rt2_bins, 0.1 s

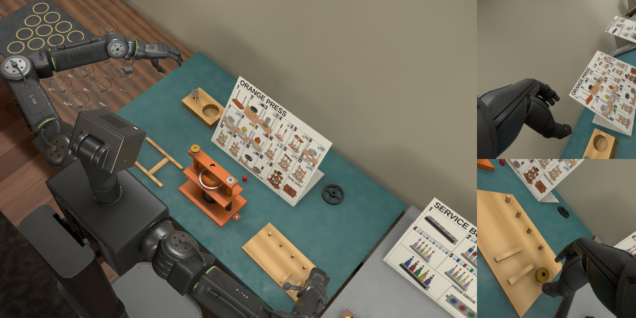R 421 -465 61, 0 0 -100, 96 26 0, 29, tips 12 11 104, 13 68 105, 6 37 63, -9 34 55, -18 33 50. L 560 311 377, 35 -25 -90, -74 52 -43, 48, tips 12 -9 105, 17 -70 106, 3 -70 106, -11 -70 102, -23 -72 92. Base. Camera -141 -567 1622, 41 32 -85, 68 -73 5

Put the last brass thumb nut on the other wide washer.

0 128 128 128 128 128 128 165 128 128 128 128 128 128 128 128 128 128 128 128 128 128 128 128 128 128 128 128 128 103 128 128 128 128 128 128 128 128 128 128 128 128 128 128 128 128 128 128
